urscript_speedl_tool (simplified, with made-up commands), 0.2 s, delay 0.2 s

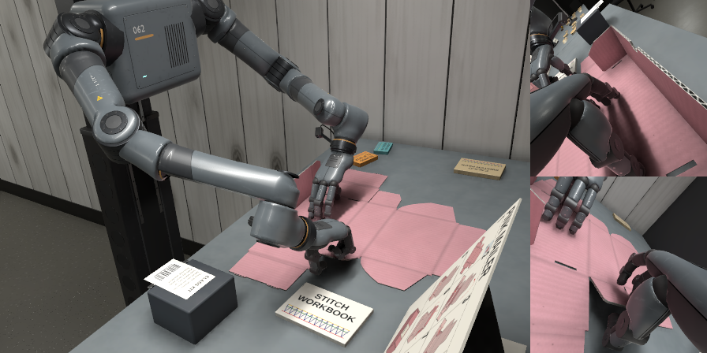R 95 611 860, 24 96 16, 78 -29 55, 27, tips 17 17 108, 27 76 109, 6 44 75, -13 40 67. L 105 611 1093, -1 100 -2, 55 3 83, 96, tips 17 11 121, 29 -106 123, 6 -107 124, -18 -107 121. Base. Camera 627, -4 43 90, 100 8 0

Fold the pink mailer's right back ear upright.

right: speedl(in_tool([0.036, 0.113, -0.061, 0.00, 0.00, 0.00]), a=5)
right: rq_move(184)
right: set_thumb([0.000, 0.000, 0.000])
right: set_index([0.000, 0.000, 0.000])
right: set_middle([0.000, 0.000, 0.000])
right: set_ring([0.000, 0.000, 0.000])
left: speedl(in_tool([0.000, 0.000, 0.000, 0.00, 0.00, 0.00]), a=5)
left: rq_move(0)
left: set_thumb([0.000, 0.000, 0.000])
left: set_index([0.000, 0.000, 0.000])
left: set_middle([0.000, 0.000, 0.000])
left: set_ring([0.000, 0.000, 0.000])
set_base([0.000, 0.000, 0.00])
